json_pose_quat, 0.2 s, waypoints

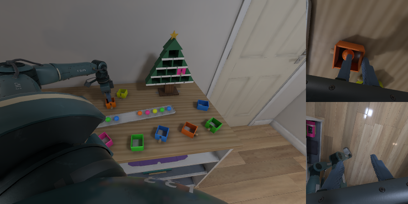R 248 -420 117, -1 0 -100, -26 -97 0, 60. L 330 627 42, 0 -1 -100, 48 88 -1, 23. Base. Head 41 41. Camera 93 55 491, 57 50 -65, 66 -75 0
{"right": {"position": [0.248, -0.420, 0.117], "rotation": [0.002, 0.991, -0.130, -0.004], "gripper": 0.060}, "left": {"position": [0.330, 0.627, 0.042], "rotation": [0.001, 0.246, 0.969, -0.004], "gripper": 0.023}, "base": [0.000, 0.000, 0.000], "head": [0.716, 0.714]}

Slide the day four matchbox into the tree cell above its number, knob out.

{"right": {"position": [0.248, -0.420, 0.118]}, "left": {"position": [0.330, 0.627, 0.039], "rotation": [0.000, 0.246, 0.969, -0.003], "gripper": 0.020}}
